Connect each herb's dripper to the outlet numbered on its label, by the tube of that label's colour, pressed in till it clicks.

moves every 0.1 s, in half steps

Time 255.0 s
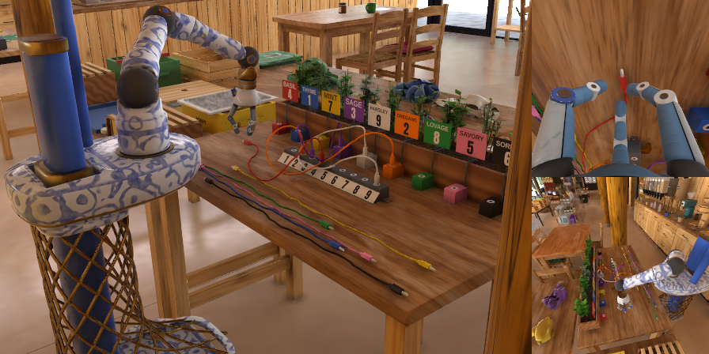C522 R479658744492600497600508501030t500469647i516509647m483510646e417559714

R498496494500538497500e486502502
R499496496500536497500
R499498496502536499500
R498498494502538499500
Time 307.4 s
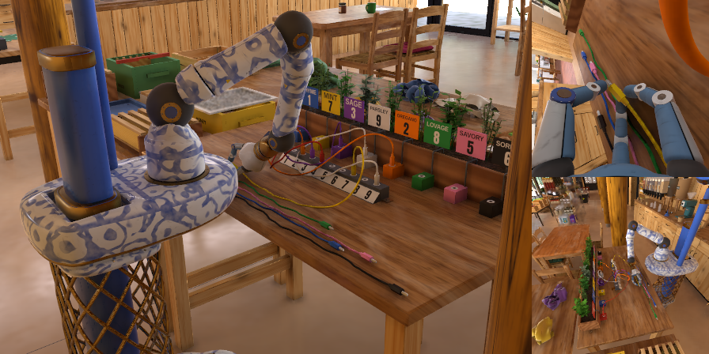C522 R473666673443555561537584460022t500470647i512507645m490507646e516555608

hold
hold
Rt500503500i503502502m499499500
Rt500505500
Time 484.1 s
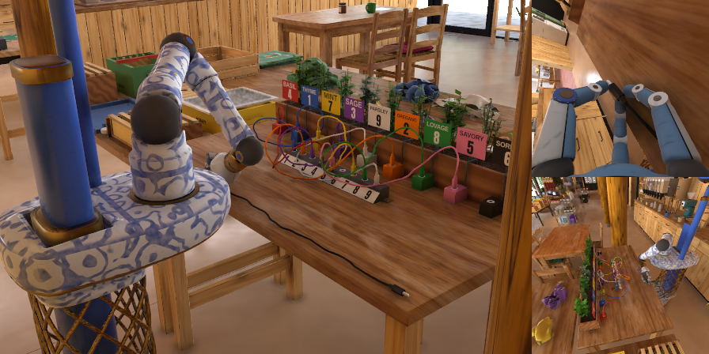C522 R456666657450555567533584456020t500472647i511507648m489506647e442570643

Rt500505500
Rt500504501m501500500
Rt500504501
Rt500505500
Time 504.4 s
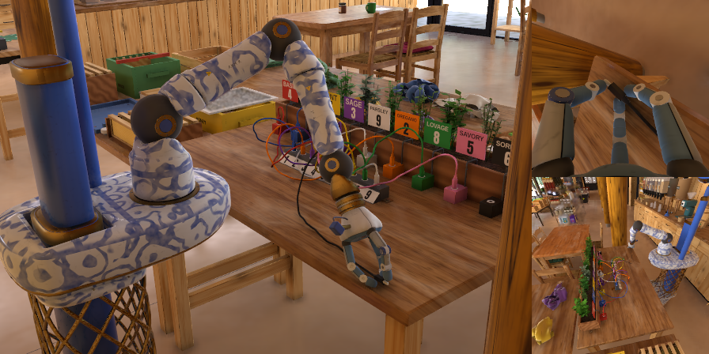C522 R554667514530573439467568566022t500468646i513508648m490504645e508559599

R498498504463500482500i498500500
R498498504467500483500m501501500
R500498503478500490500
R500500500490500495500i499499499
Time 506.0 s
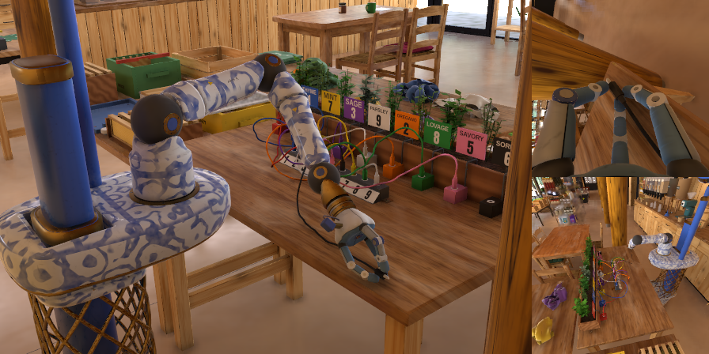C522 R554664515538554425476584549014t500473646i508505647m492504647e500581620

Rt500504500
Rt500505500
Rt500505500
Rt500501500i499498499m501500500
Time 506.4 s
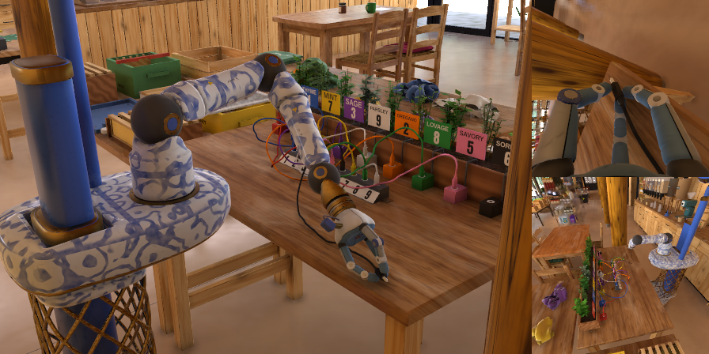C522 R554664515538554425476584549014t500477647i509506647m490506646e500581620

Rt500511495i483489489m516491490
Rt500519490i474484479m525486481
Rt500517492i479487485m521488485
R500496500t500519490i478487482m523489482
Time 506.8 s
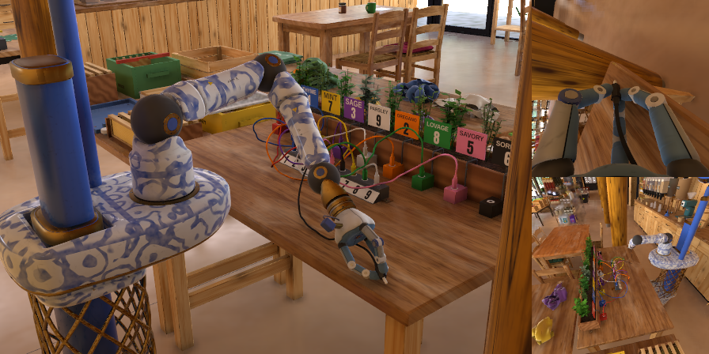C522 R554664515538554425476584549005t500479645i505503644m494501644e500581620

R500492500501500502500t500522488i475486479m526487479
R500484500508500503500
R500474497515500508500
R500464497520500511500
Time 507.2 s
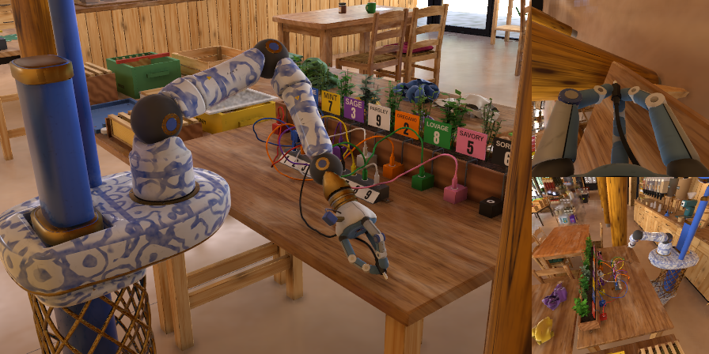C522 R554661515536559428473580553005t500480645i505503644m494501643e502572615

R502458499525500513500
R502454499526500512500
R502454496523500512500t500523487i473485477m527487477
R500466497518500508500t500521488i475486479m525487479
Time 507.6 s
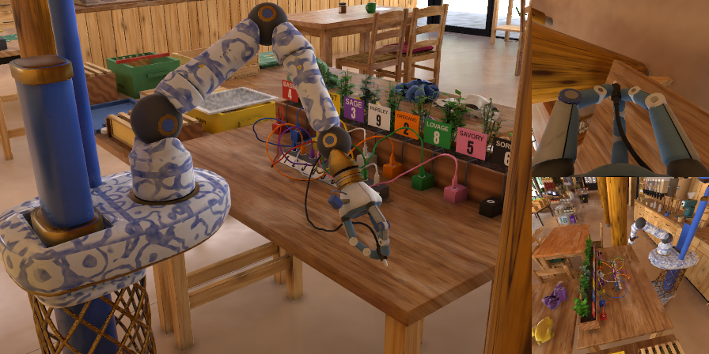C522 R554651514530575441466566567005t500480645i505503644m494501643e501549600

R500484500510500505500
hold
hold
hold
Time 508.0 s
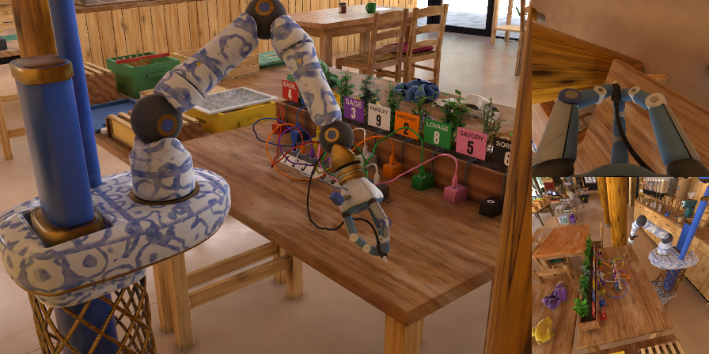C522 R554650515529577443465564569005t500480645i505503644m494501643e500544596

R505482503504506502500
R511462509507514502500e485492513
R517444514511520504500i476486480e480490517
R521434519514522504500e482488513
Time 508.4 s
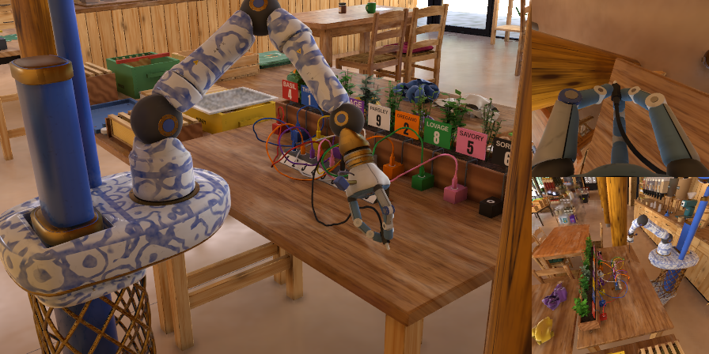C522 R556642517521581445472559576005t500480645i505503644m494501643e498543598

R524426522518526503500t500523487i474486478m527486476e485486505
R526424527520530504500t500526485i471484474m531485471
R530432538518530503500t500529482i468482469m533483466
R533442548520530501500t500530481i467481467m534482464
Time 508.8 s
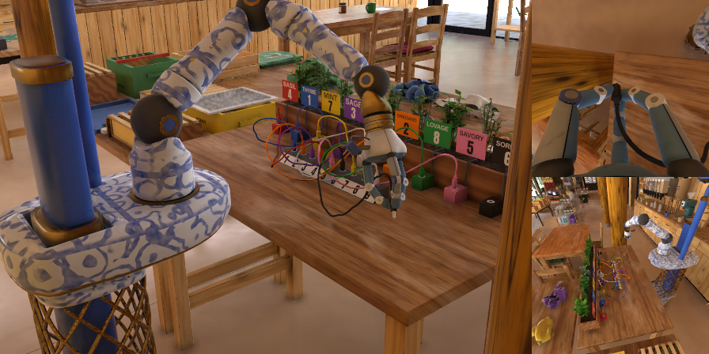C522 R562627524509588453488547587004t500481645i504503644m494501643e495540598

R534456561520532499500
R535468571520532499500m534482463
R537478579520530499500e515522505
R538484584519530497500e517524504
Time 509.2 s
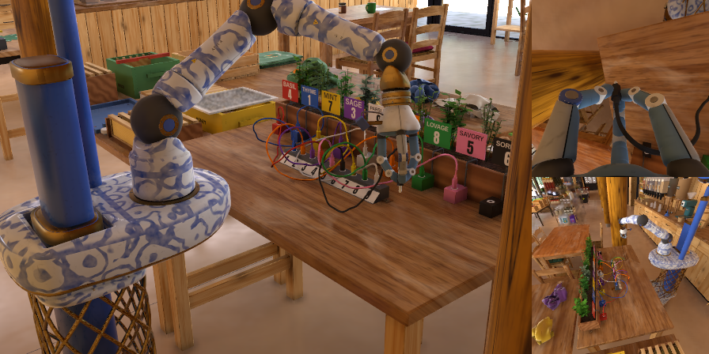C522 R569620540501594465509535593004t500481645i504503644m494501643e497543598

R538488586517532496500e515522503
R536488588519532494500i468482468m535483463e514518498
R536488588520530493500e514516498
R536488588519530491500e514516498
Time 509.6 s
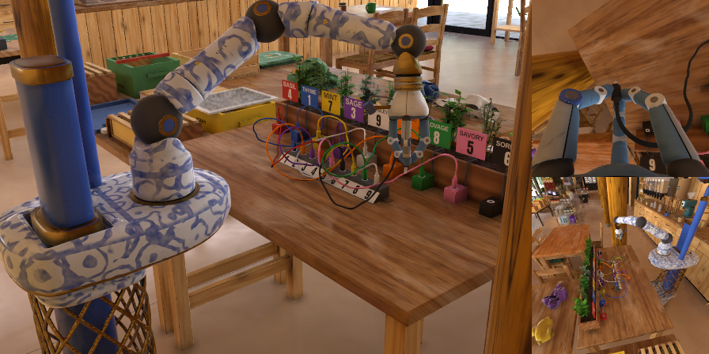C522 R577617558499597477532522592004t500481645i504503644m495501643e500547599

R536488588518532490500e513516500
R536490588518532490500e513516500
R538488586518530490500e511516498
R538488586516530488500e508516501
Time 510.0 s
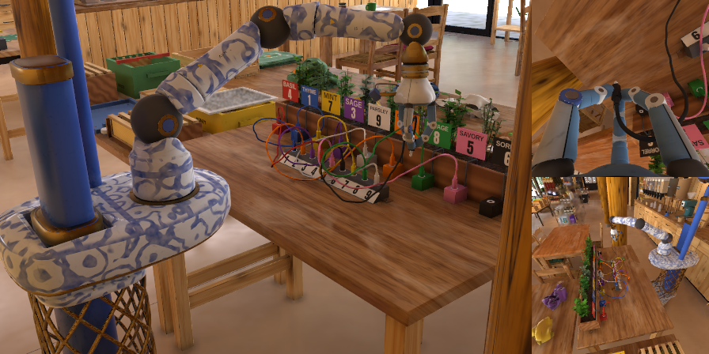C522 R584615577502599488553510584004t500481645i504503644m495501643e503551599

R536488588517532486500t500529481i468482470m535482462e507516505
R535488586515530487500e505518506
R531490576512528487500
R529492567511524488500
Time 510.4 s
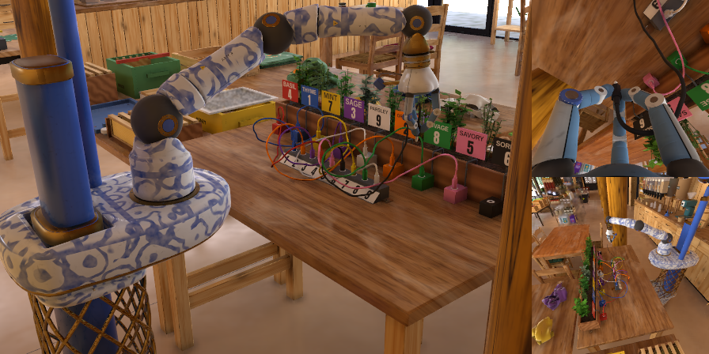C522 R592612594509599495570497571004t500481644i504503644m495501643e504554601

R523494554509518489500
R516494539506514492500t500526484i471484474m533484466
R508496522503508495500i472484475
R504498507t500520489i475484477m528487474
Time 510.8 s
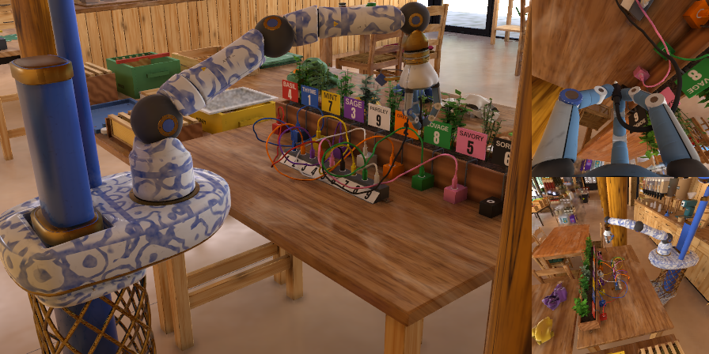C522 R595611602514599497575491565004t500481645i504503644m495501643e505556601

Ri474484477m526487479
hold
Rt500521488
hold
hold
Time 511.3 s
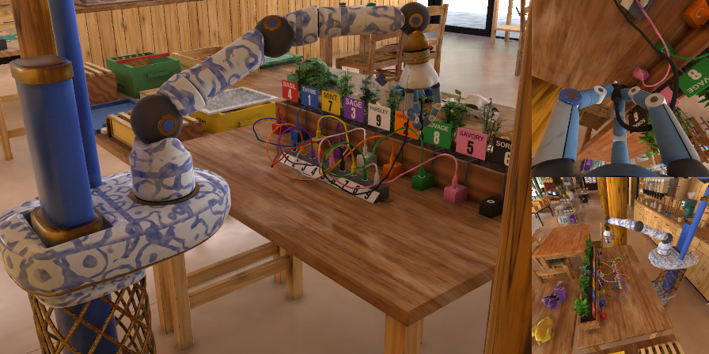C522 R595611601514599498575491565004t500480645i504503644m494501644e505556601

hold
B505493500
B512481500
B521468500
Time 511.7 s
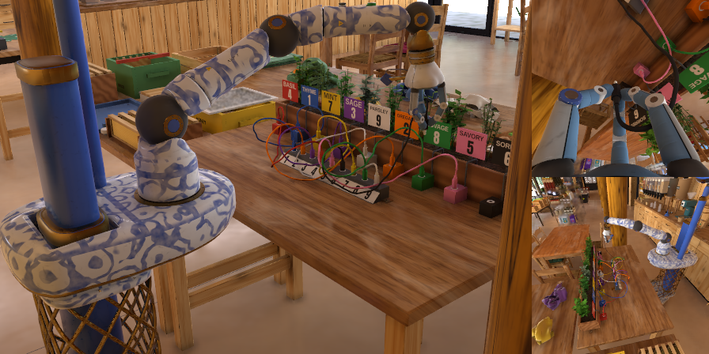C522 R600611599514599497575491565004t500480645i504503644m494501644e508556600

B527459500
B531453501
B532451501
B530454500
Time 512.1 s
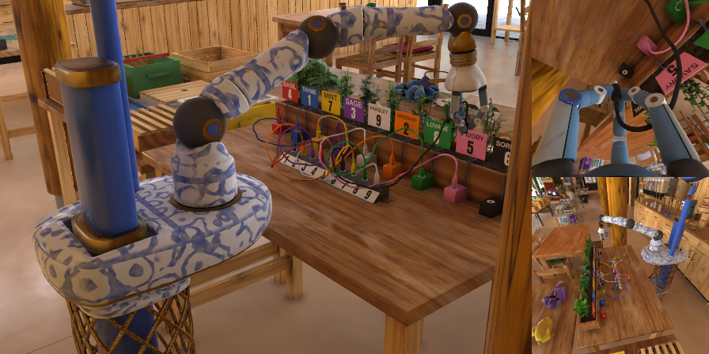C522 R619611592514599498575491565004t500480645i504503644m494501644e529556592

B525462500
B518473500
B510485500
hold
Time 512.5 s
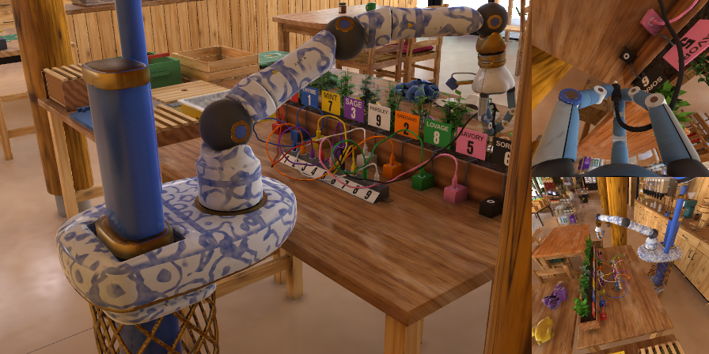C522 R633612586514599498575491565004t500480645i504503644m494501644e543556586

hold
hold
hold
hold
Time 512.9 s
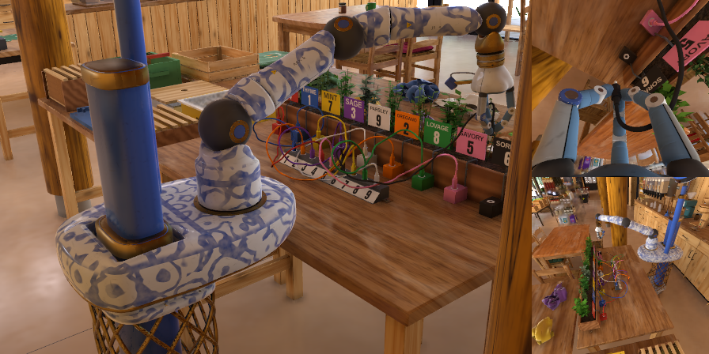C522 R633611586514599498575491565004t500480645i504503644m494501644e543556586

hold
R500502500
R504520502
R507542505
R511562509
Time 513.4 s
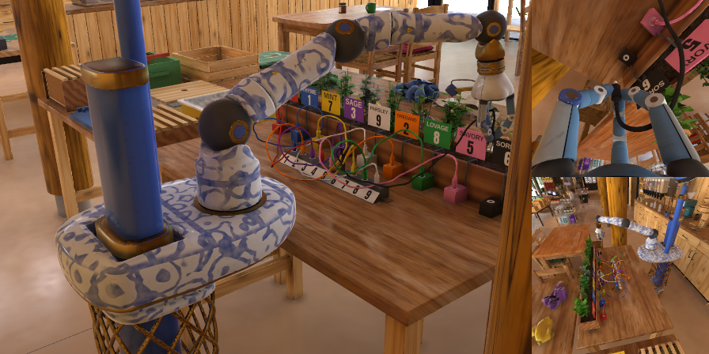C522 R634617587514599497575491565004t500480645i504503644m494501644e544558587

R513576512502500499500
R516592513
R516598513503500497500t500523487i473484475m528486476
R517592514503500495500t500526484i470482470m531485471e510546512
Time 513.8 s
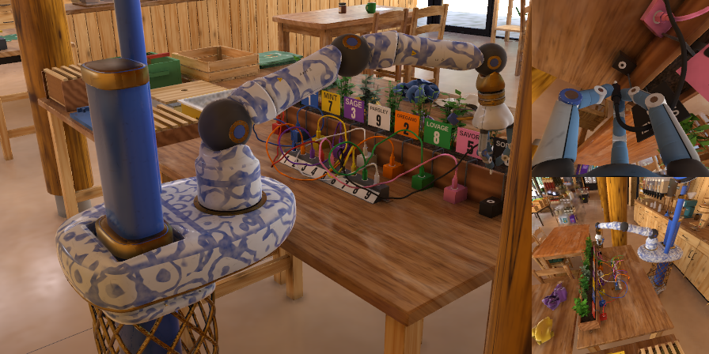C522 R637637590515599499575490565004t500480645i504503644m494501643e546566588

R516578513503500495500t500529482i467480466m534483467e509546511
R512560511503500495500t500530480i466480463m535482464e505530506
R511544506503500495500e503518503
R507524505e498510501
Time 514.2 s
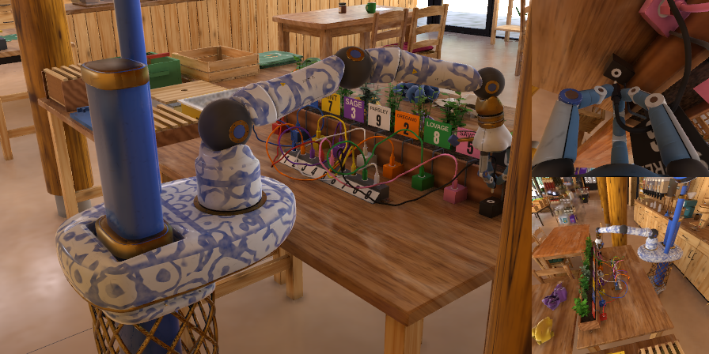C522 R640649592518598501575486565004t500481644i504503644m494500643e548574590

R503508503503500497500t500528483i468481467m533484468e500504503
R500500500502500499500t500523487i473483475m528487476e498498501
Rt500521489i475485478m526488479
hold
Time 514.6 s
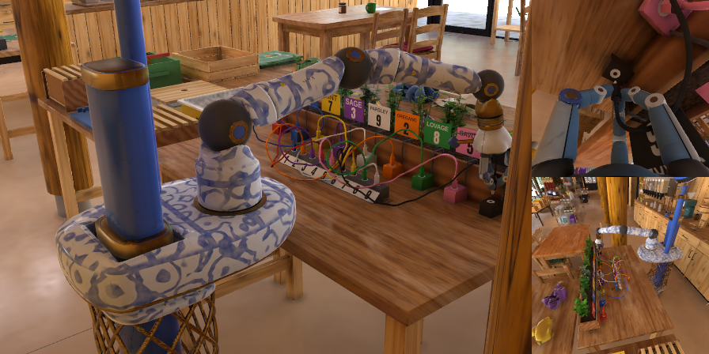C522 R640649592519598501575485565004t500480645i504503644m494501644e548574590

hold
R496506501500500503500
R493512504500500506500
R494516502501500504500
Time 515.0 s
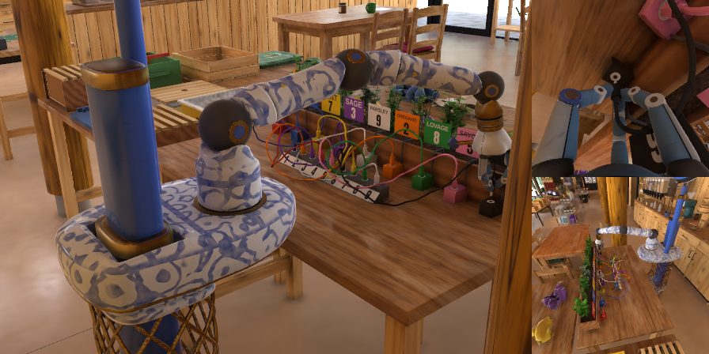C522 R640651593517599501575487565004t500480645i504503644m494501644e548575589

R497516500
R502514499
R503510500
R503508500
